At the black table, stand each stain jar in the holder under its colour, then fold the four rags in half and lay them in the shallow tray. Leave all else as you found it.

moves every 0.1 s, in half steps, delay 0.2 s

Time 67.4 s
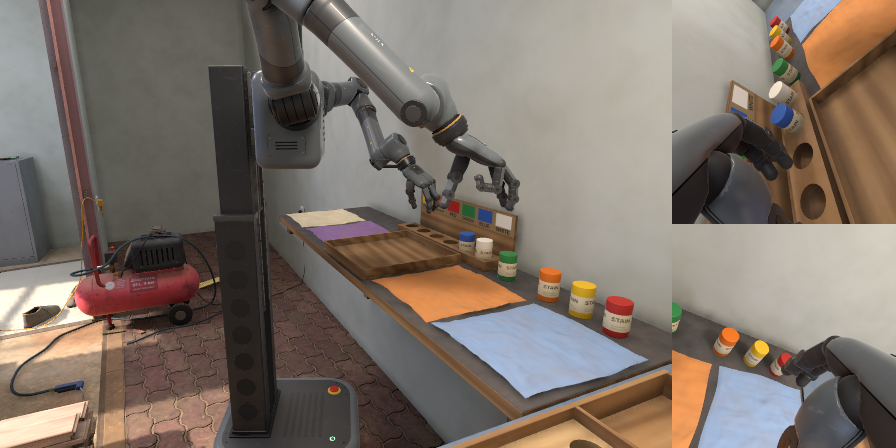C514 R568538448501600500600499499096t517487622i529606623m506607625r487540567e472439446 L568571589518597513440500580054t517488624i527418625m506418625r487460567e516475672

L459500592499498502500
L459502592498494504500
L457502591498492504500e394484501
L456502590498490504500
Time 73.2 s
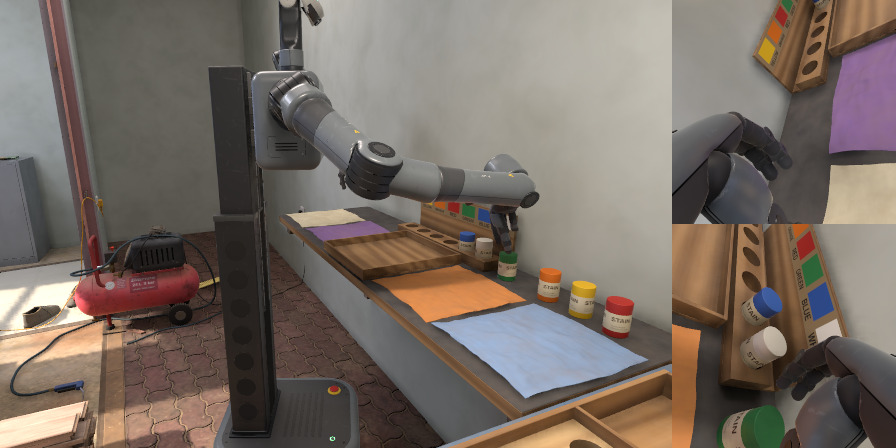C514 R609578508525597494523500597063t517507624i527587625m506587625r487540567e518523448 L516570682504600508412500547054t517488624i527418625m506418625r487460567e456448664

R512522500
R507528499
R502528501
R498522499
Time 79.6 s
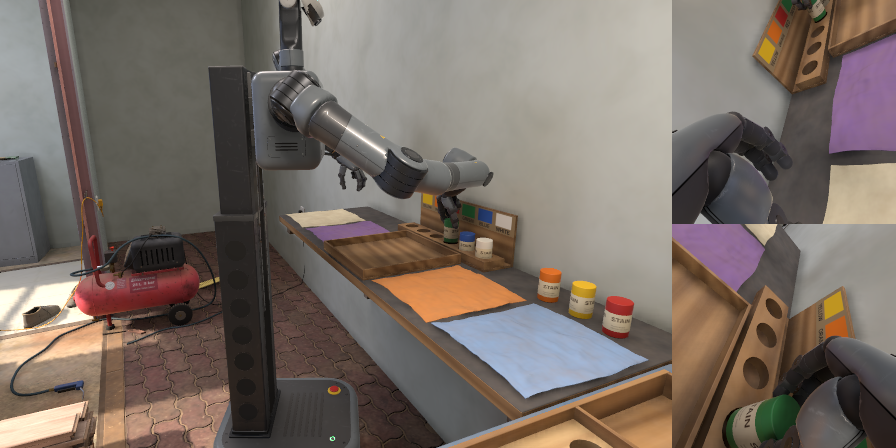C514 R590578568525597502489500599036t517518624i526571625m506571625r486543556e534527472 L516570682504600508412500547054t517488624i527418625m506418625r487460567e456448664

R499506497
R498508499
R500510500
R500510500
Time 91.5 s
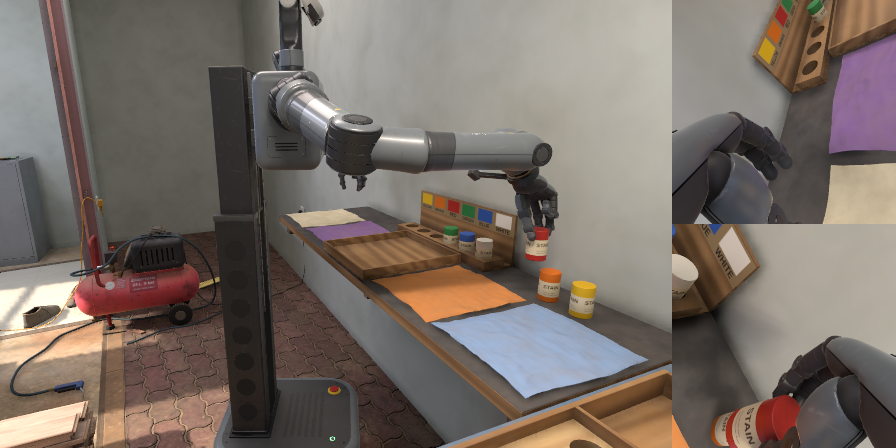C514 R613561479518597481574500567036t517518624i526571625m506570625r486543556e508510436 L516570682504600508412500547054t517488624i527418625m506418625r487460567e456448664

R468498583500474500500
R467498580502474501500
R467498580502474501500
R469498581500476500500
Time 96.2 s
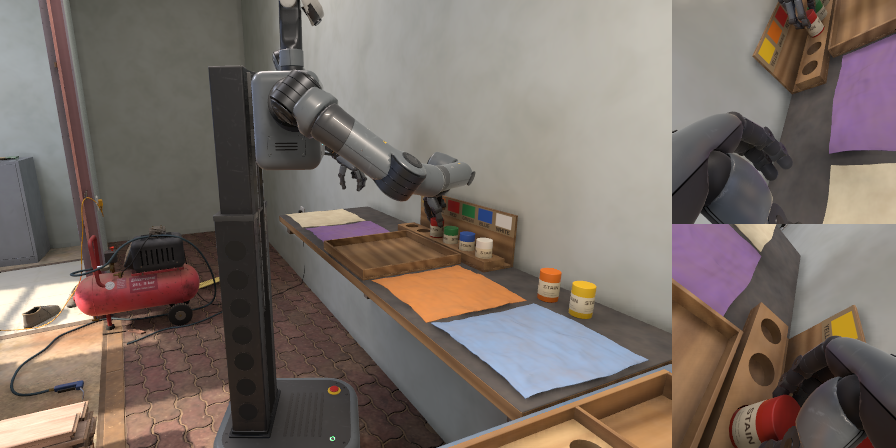C514 R584582585525597503490499599036t517518624i526571625m506570625r486543556e536531484 L516570682504600508412500547054t517488624i527418625m506418625r487460567e456448664

R498508499
R500504500
hold
hold
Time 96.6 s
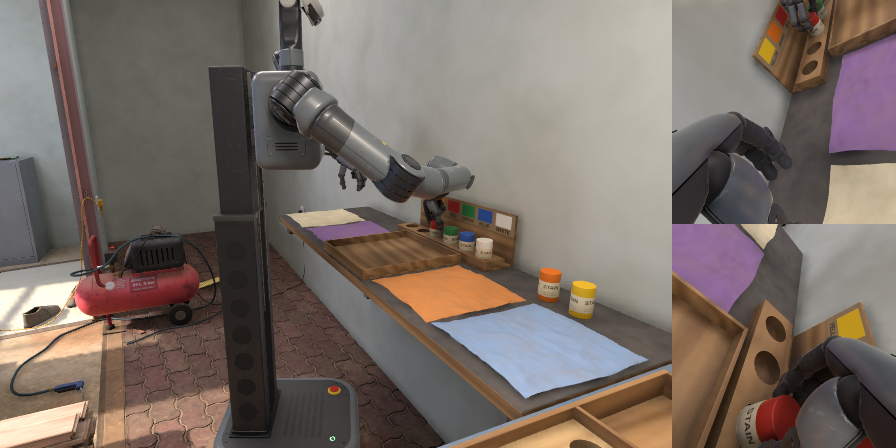C514 R583584585525597503490499600036t517518624i526571625m506570625r486543556e535532484 L516570682504600508412500547054t517488624i527418625m506418625r487460567e456448664

Rt501515498i500492498m500493498
Rt500505499i500497499m500498499
Rt500499500i500501500m500501500
Rt500499500i500502500
Rt500499500i500502500m500502500
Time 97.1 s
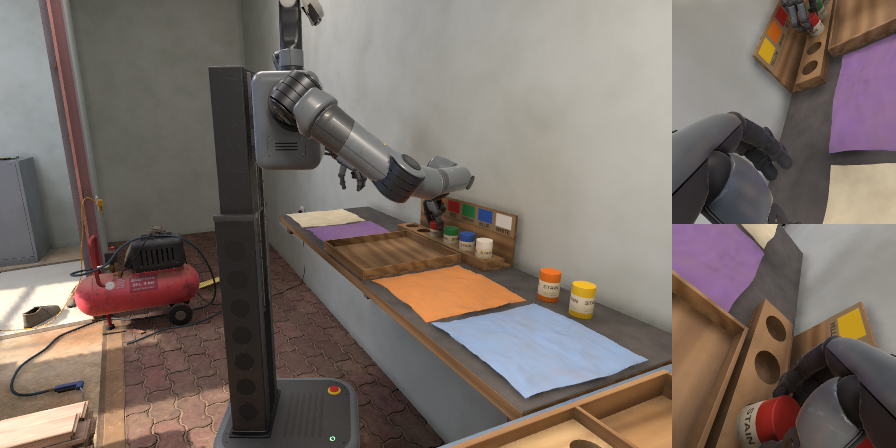C514 R583584585525597503490499599038t517517624i526571625m506571625r486543556e535532484 L516570682504600508412500547054t517488624i527418625m506418625r487460567e456448664

Rt500498500i500503500m500502500
Rt500495500i501507500m500508500r500499502
Rt500493500i501509500m500510500r500498506
Rt500496500m500508500r500497506
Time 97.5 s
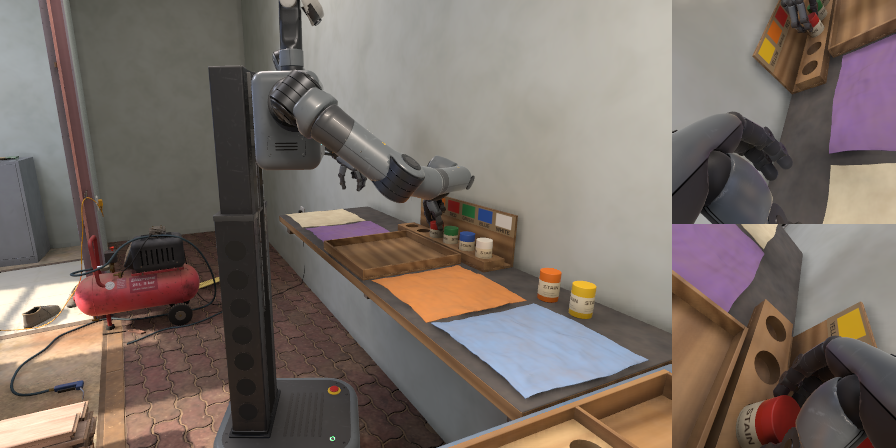C514 R583584585525597503490499599043t517514624i526574625m506573625r486543556e535532484 L516570682504600508412500547054t517488624i527418625m506418625r487460567e456448664

Rt501500500i500503500r500498507
Rt500502500r500499505
Rr500500504
hold
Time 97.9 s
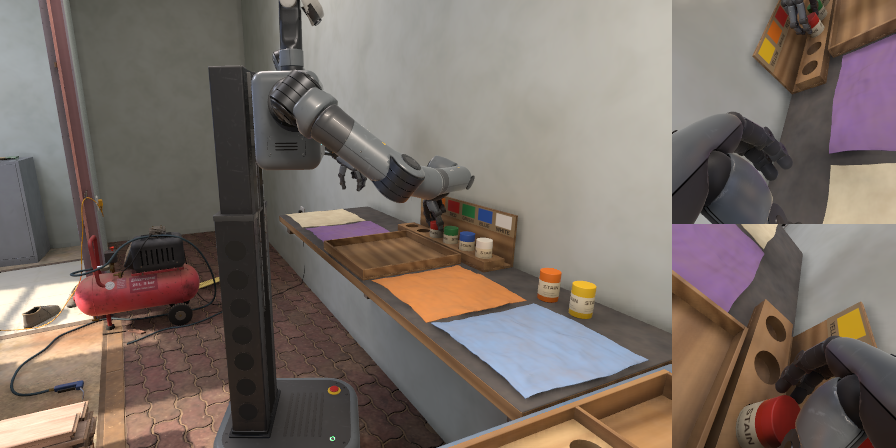C514 R583584585525597503490499599055t517510624i527582625m506582625r487540563e535532484 L516570682504600508412500547054t517488624i527418625m506418625r487460567e456448664

hold
R498480499t500497500i500503500m500503500
R498458495
R497444473500506500500t500497500i500503500
R494444449500510500500
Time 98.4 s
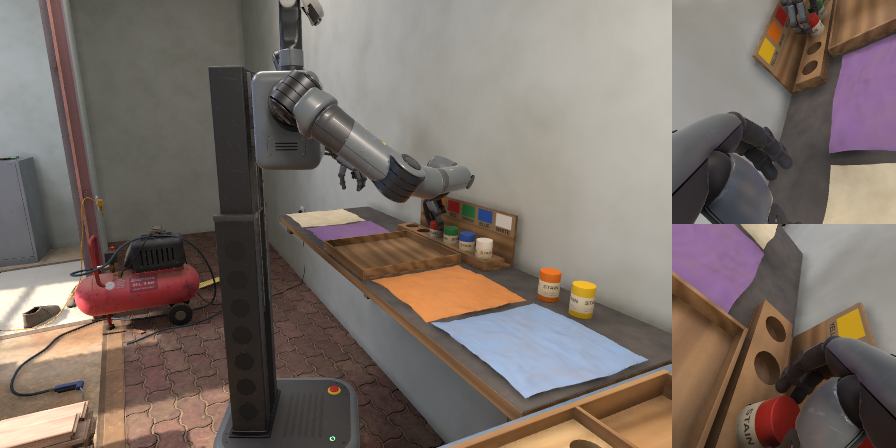C514 R583583585525597503490499599055t517511624i527582625m506583625r487540566e536531484 L516570682504600508412500547054t517488624i527418625m506418625r487460567e456448664

R502458426500514500500
R510478412499518502500
R515490406499520502500
R518496405499520502500
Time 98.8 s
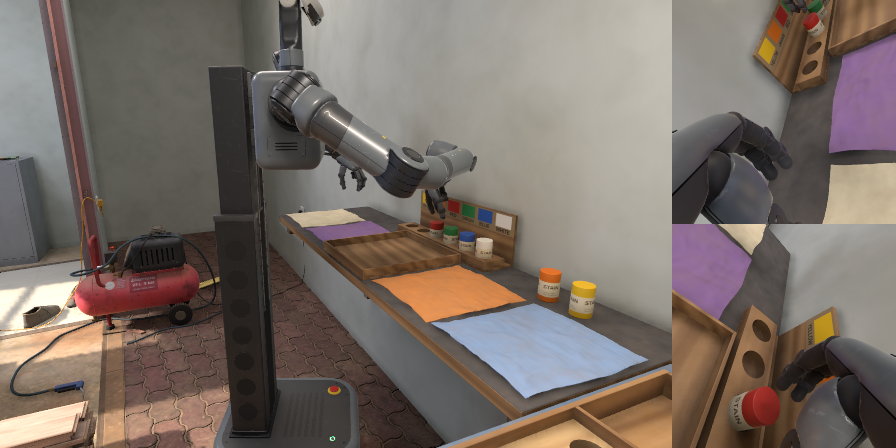C514 R583572575526597501497499600060t517508624i527585625m506585625r487540566e535527473 L516570682504600508412500547054t517488624i527418625m506418625r487460567e456448664

R522496405500520500500
R524498406500520500500
R526500407500520500500
R529498406500520500500
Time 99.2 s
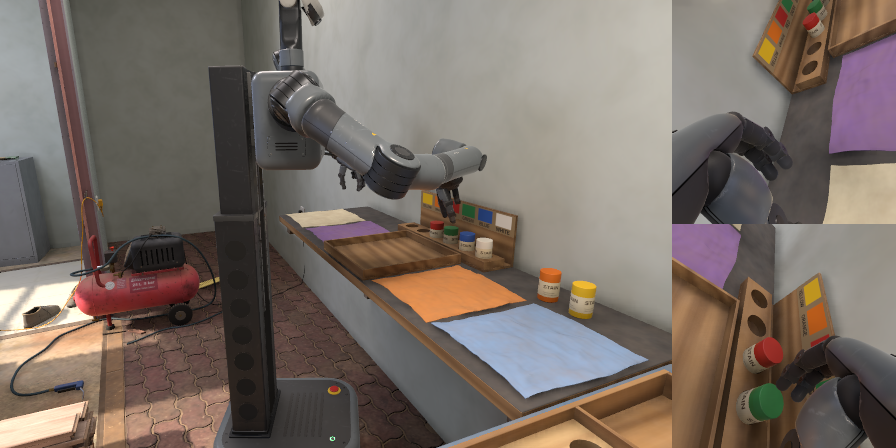C514 R587570554526597497512499599060t517508624i527585625m506585625r487540566e527525458 L516570682504600508412500547054t517488624i527418625m506418625r487460567e456448664

R532498408499520502500
R534500409499520502500
R537502411498520499500
R539502412498520499500
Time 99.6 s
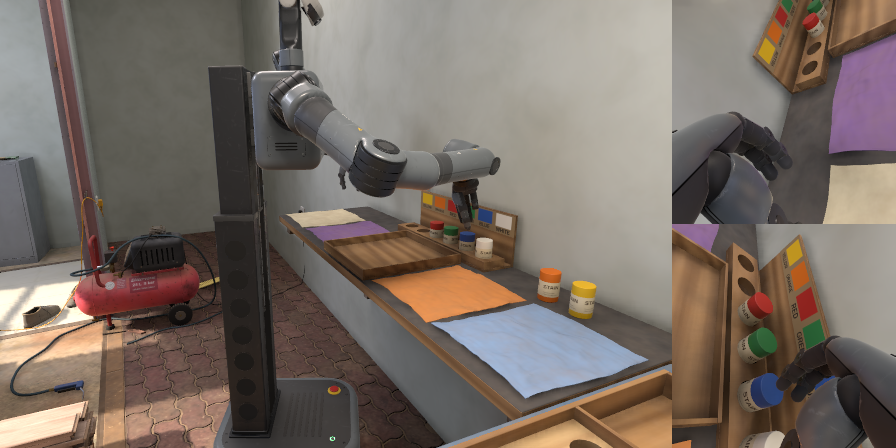C514 R593569533525597494527499596060t517508624i527585625m506585625r487540566e519521448 L516570682504600508412500547054t517488624i527418625m506418625r487460567e456448664

R542504411500520500500
R544504412500518500500
R545506413500518500500
R547506414498520499500
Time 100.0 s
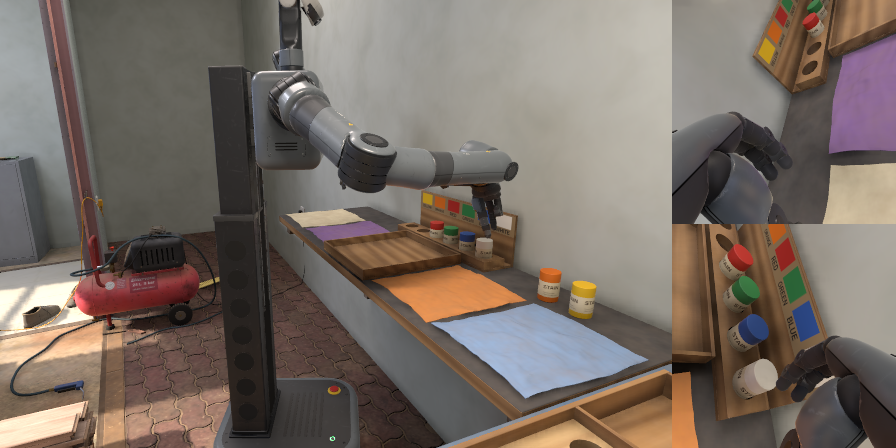C514 R602570513523597490541500591060t517508624i527585625m506585625r487540566e514519442 L516570682504600508412500547054t517488624i527418625m506418625r487460567e456448664

R547508414498520499500
R546510416498518499500
R547518418498514499500
R546524425500510500500
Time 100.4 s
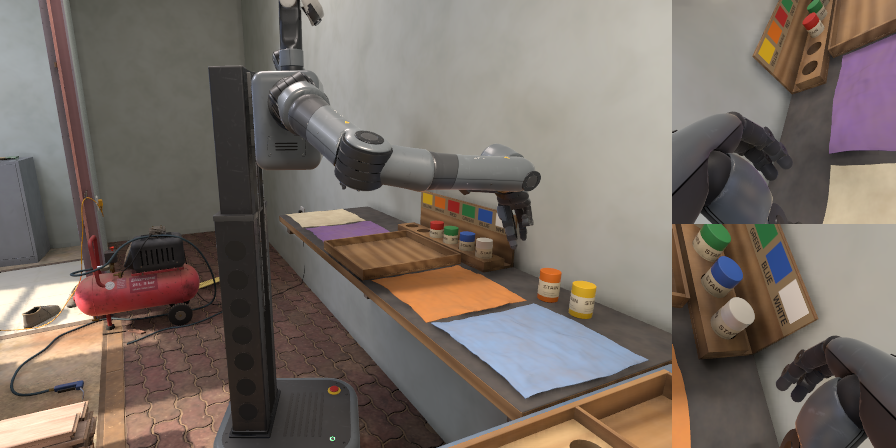C514 R612571494521597486554500584060t517508624i527585625m506585625r487540566e513518441 L516570682504600508412500547054t517488624i527418625m506418625r487460567e456448664

R533524443500508500500
R521518466
R509508484
R502502496
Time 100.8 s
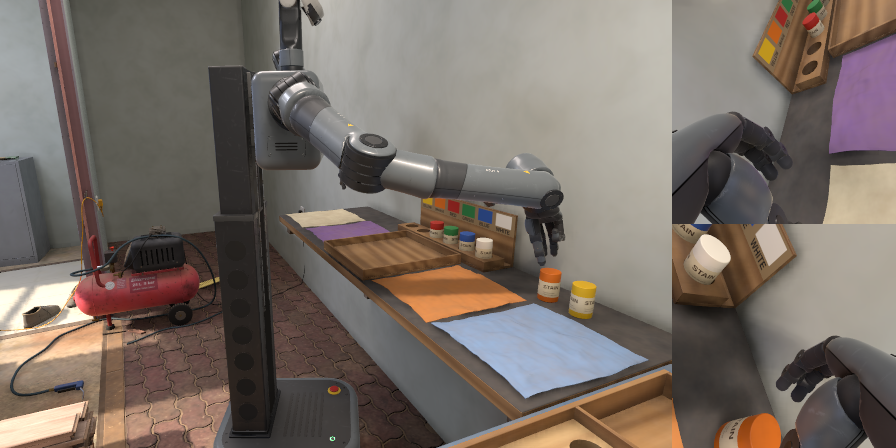C514 R621576478520597485561500579060t517508624i527585625m506585625r487540566e515519444 L516570682504600508412500547054t517488624i527418625m506418625r487460567e456448664

hold
hold
R502506501
R502512501
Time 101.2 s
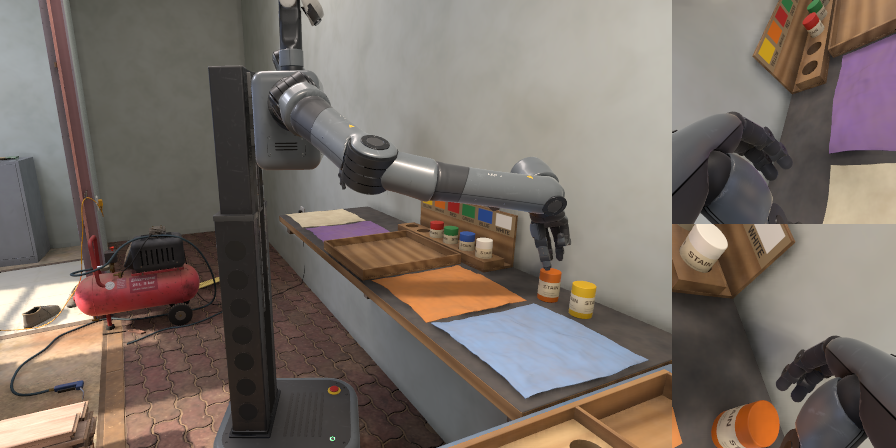C514 R622577476520597484562500579060t517508624i527585625m506585625r487540566e516520444 L516570682504600508412500547054t517488624i527418625m506418625r487460567e456448664

R503520504499500497500
R503526504
R502530501
R500528500
